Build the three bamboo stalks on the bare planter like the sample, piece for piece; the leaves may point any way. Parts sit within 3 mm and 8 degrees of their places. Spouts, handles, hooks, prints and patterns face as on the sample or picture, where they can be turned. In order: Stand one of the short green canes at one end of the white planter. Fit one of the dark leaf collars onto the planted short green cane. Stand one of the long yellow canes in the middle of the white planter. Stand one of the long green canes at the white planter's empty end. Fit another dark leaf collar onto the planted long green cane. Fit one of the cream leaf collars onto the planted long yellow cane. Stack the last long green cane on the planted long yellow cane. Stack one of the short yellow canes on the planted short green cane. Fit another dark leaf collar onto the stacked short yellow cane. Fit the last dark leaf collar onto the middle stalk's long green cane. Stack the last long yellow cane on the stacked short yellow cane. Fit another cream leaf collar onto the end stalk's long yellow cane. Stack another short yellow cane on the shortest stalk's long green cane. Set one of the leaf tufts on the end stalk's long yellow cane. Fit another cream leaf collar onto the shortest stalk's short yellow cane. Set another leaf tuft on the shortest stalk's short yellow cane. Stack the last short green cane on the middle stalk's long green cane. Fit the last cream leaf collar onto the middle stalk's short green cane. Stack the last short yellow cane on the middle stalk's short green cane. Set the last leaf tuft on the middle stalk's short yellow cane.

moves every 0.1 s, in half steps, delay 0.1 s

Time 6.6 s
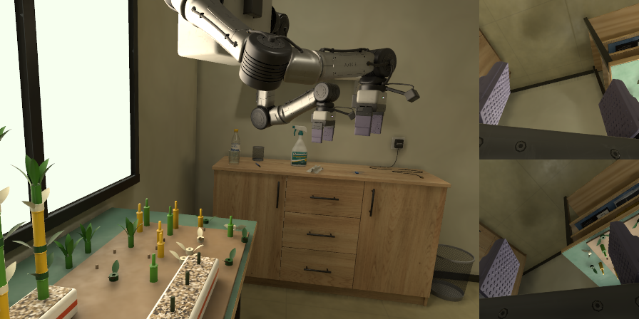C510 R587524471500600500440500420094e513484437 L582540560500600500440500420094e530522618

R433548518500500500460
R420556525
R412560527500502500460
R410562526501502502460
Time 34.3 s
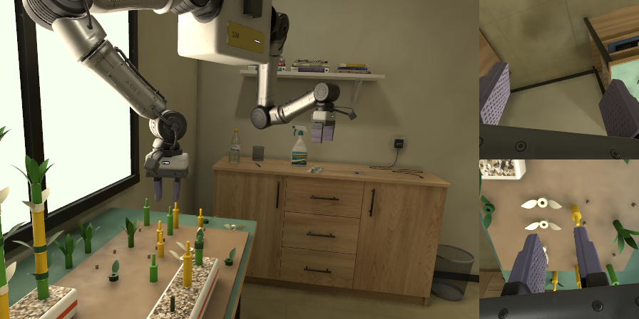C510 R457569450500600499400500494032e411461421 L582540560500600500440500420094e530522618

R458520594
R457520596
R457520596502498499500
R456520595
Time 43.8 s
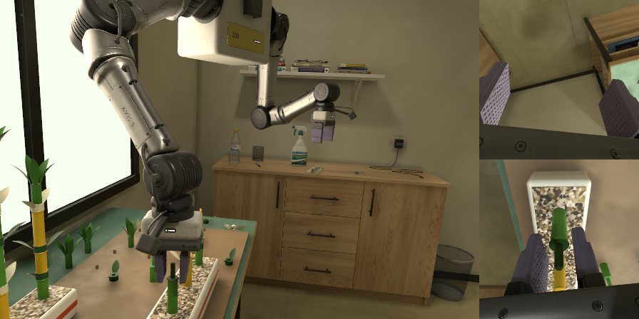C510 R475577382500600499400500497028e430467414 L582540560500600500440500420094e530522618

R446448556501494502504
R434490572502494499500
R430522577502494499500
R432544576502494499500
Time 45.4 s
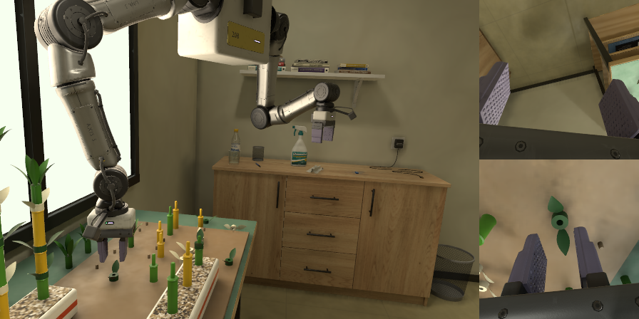C510 R432599428500600500401501484032e413473425 L582540560500600500440500420094e530522618

hold
hold
hold
R501516497
R501534497499498503500
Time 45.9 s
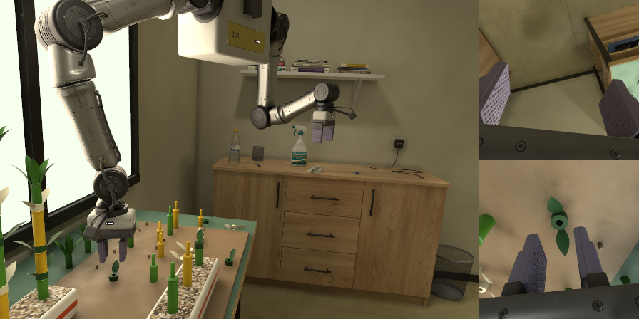C510 R432599427500600500401500484032e414474425 L582540560500600500440500420094e530522618

R503546501
R500548500500500500468
R499540498500500500500
R500528500
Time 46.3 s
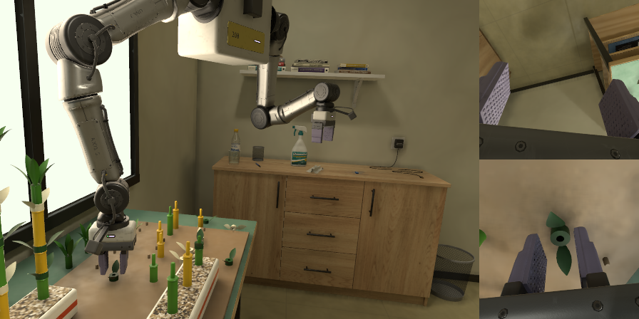C510 R432609427500600500401500483032e419483428 L582540560500600500440500420094e530522618

hold
R500504500
R499500498
hold
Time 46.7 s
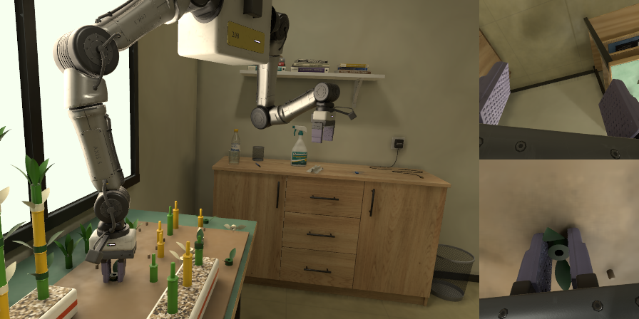C510 R432612427499600500401499483020e420485429 L582540560500600500440500420094e530522618

hold
hold
R501476497
R505452493
R521434472
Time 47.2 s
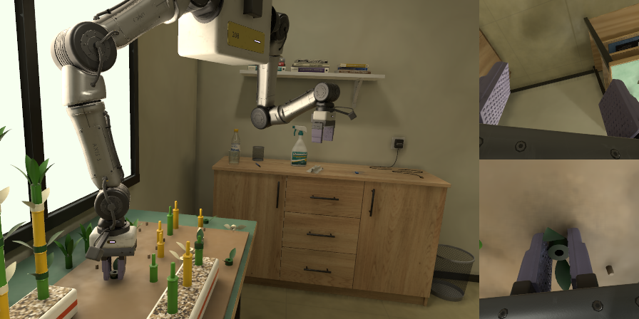C510 R432608427499600500401499483020e419483428 L582540560500600500440500420094e530522618

R545428453
R562430439
R564434433500498500500
R566440432e521456468
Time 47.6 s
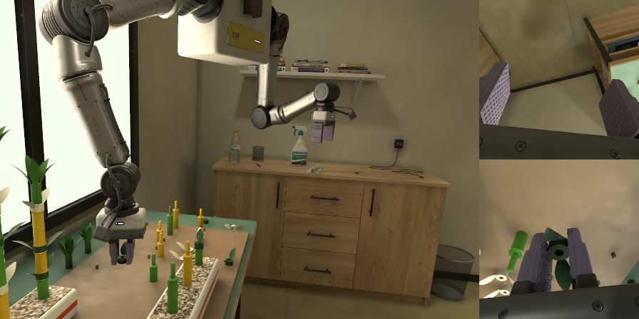C510 R444592415499600500402499482020e419468419 L582540560500600500440500420094e530522618

R566442430500498500500
R568442429
R566444430502498499500
R566446430
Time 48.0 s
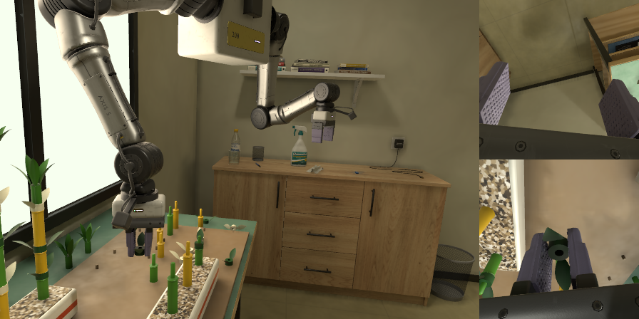C510 R458579400500600500402500481020e423461414 L582540560500600500440500420094e530522618

R568448429
R565452431
R560460438500498500500
R543484454
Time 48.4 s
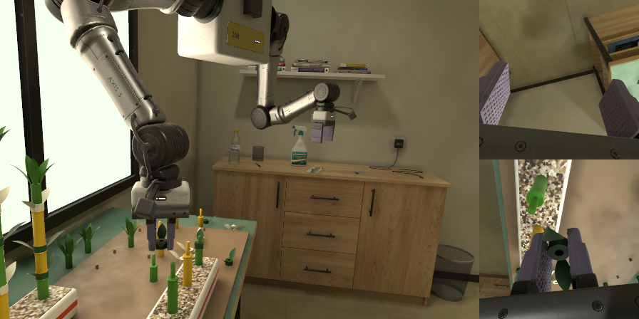C510 R472569385500600501402500480020e427460412 L582540560500600500440500420094e530522618

R526508472
R512514489
hold
hold
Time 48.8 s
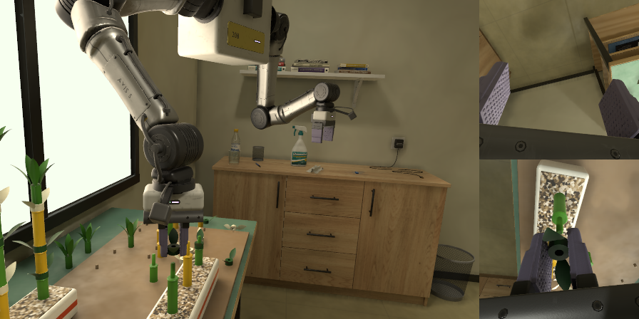C510 R476570382500600500402500480020e431462411 L582540560500600500440500420094e530522618

hold
hold
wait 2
R500514500498500501500
R499526498
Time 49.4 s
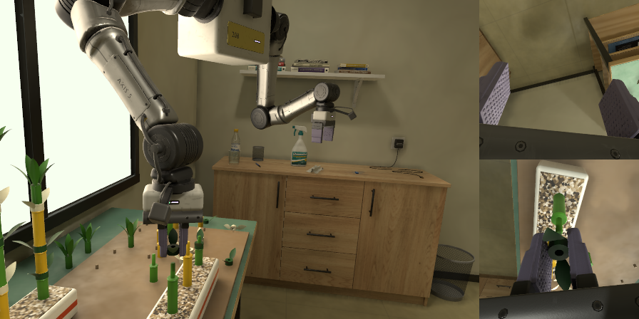C510 R475571381500600500402500480020e431463412 L582540560500600500440500420094e530522618

R500526500
R502520499
R500520500
R500522500e513510502
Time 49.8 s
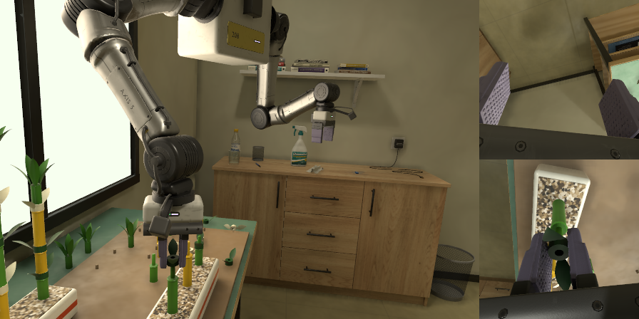C510 R475576381499600500402499480020e433466412 L582540560500600500440500420094e530522618

R500522500e514510501
R500522500
R501522502
R499520503
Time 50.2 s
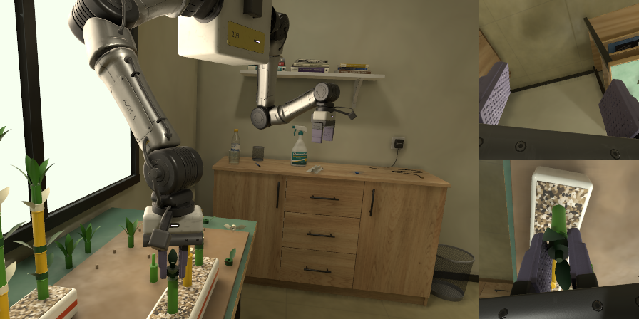C510 R475581382499600500402499480020e437470413 L582540560500600500440500420094e530522618

hold
hold
hold
R498504501
R500502500498500501511
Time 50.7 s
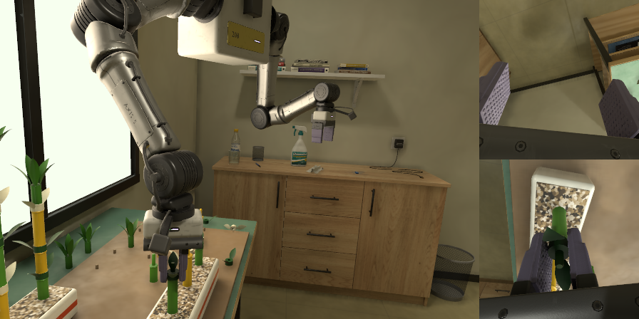C510 R475582381500600500402500480020e437470413 L582540560500600500440500420094e530522618

hold
hold
hold
hold
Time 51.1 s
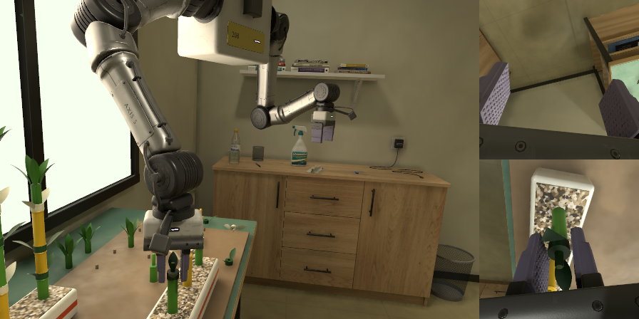C510 R475582381499600499402499480031e437471413 L582540560500600500440500420094e530522618

hold
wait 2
R500478500
R500454504
R499436523
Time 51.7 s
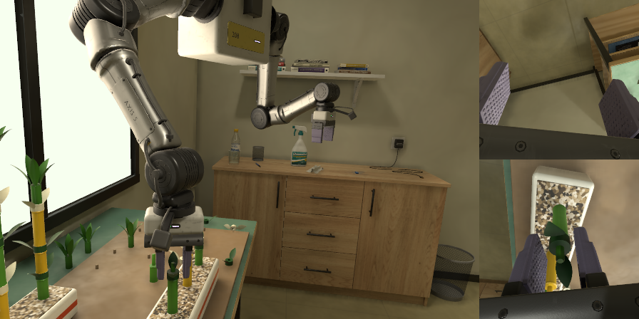C510 R476577382499600499402499480031e435467412 L582540560500600500440500420094e530522618

R499436553
R501458581
R500484600502500499500
R500508609
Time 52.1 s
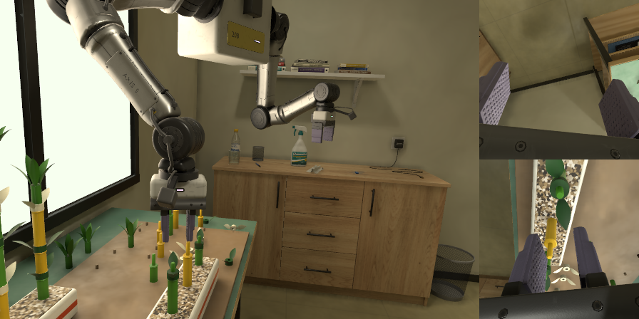C510 R476568397500600499402499480031e426459412 L582540560500600500440500420094e530522618

R501518606
R503524606
R501524606e506524506
R500526605500502500500
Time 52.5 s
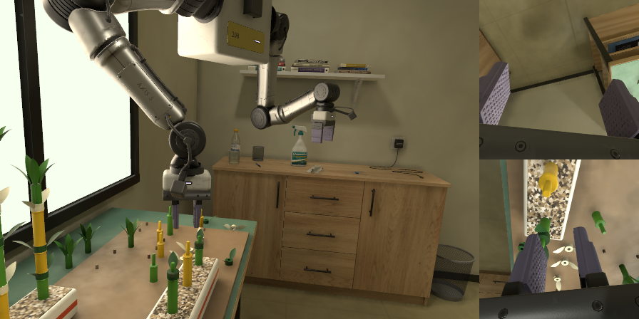C510 R476572417500600499402500480031e425461414 L582540560500600500440500420094e530522618

R502526604
R501526606
R501524606
R500524605
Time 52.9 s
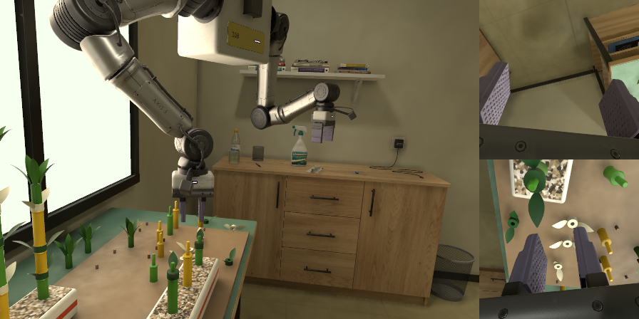C510 R476577440500600499402500481031e426469416 L582540560500600500440500420094e530522618

R499526603502502499500e517554523
R501528602
R503528601
R499532598
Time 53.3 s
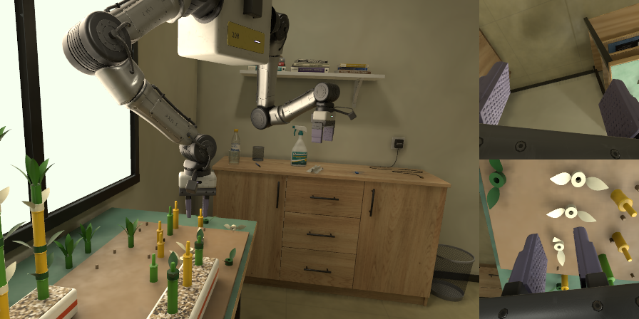C510 R476584465500600500402500482031e430484423 L582540560500600500440500420094e530522618

R500538591
R500546580
R501550565e523554542
R500550541e522540531
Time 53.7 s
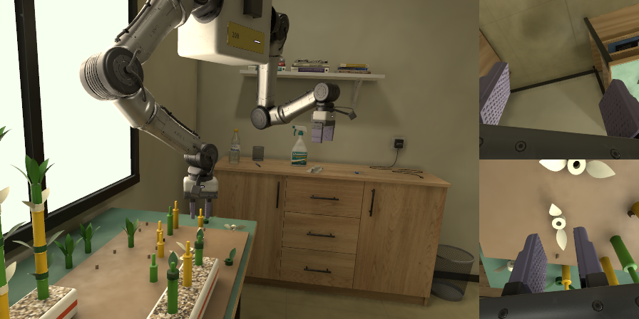C510 R476593482500600500402500482031e434497433 L582540560500600500440500420094e530522618

R501544518
R498526505
hold
hold
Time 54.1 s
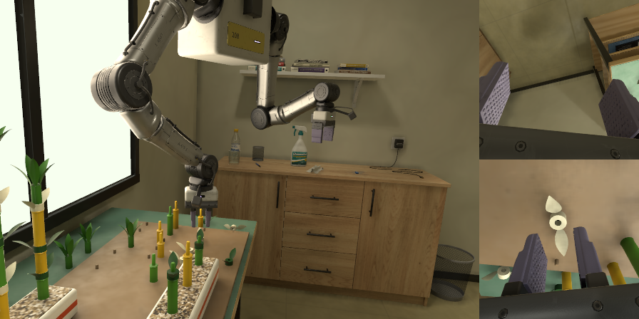C510 R476599485500600500402500482031e436501436 L582540560500600500440500420094e530522618

hold
hold
R502516499
R504534498501500502500
R502546499
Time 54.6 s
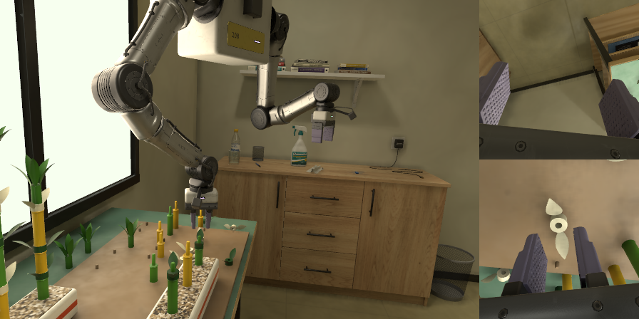C510 R476603484500600500402500482031e437502437 L582540560500600500440500420094e530522618

R502548499500500500469
R500540500
R498526501
R499514498
